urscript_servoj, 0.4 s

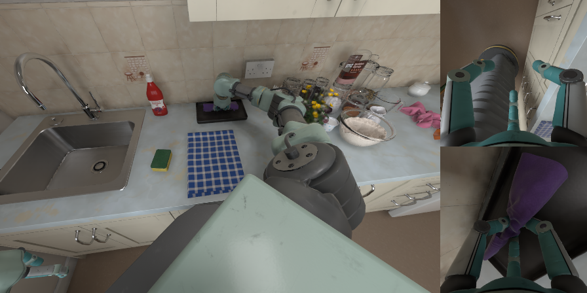R joints 45 62 -46 70 69 -77 -109, 555 -642 937, 36 -36 -86, -63 59 -51, 3, tips 0 -10 146, 8 5 145, -8 6 145. L joints 106 44 -123 124 -114 77 50, 403 210 1000, 0 0 -100, 99 -10 0, 73, tips 0 45 146, 39 -22 146, -39 -22 147. Torso joints 465. Base. Head -50 50. Camera 75 -61 1496, 41 -49 -77, -77 -64 0
servoj([0.7879, 1.0880, -0.8000, 1.2210, 1.2078, -1.3403, -1.8940]) # right
rq_move(249) # right
set_thumb([0.000, -0.010, 0.146]) # right
set_index([0.008, 0.005, 0.145]) # right
set_middle([-0.008, 0.006, 0.145]) # right
servoj([1.8538, 0.7671, -2.1448, 2.1708, -1.9963, 1.3519, 0.8715]) # left
rq_move(123) # left
set_thumb([0.000, 0.045, 0.146]) # left
set_index([0.039, -0.022, 0.146]) # left
set_middle([-0.039, -0.022, 0.147]) # left
set_torso([0.465])
set_base([0.000, 0.000, 0.0000])
set_head([-0.8729, 0.8736])

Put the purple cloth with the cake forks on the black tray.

servoj([0.9177, 1.0081, -0.7914, 0.9915, 1.4495, -1.5508, -2.0490]) # right
rq_move(252) # right
set_thumb([0.000, 0.005, 0.138]) # right
set_index([-0.009, -0.005, 0.134]) # right
set_middle([0.009, -0.006, 0.134]) # right
rq_move(122) # left
set_base([0.000, 0.000, 0.0003])
set_head([-0.8708, 0.8739])
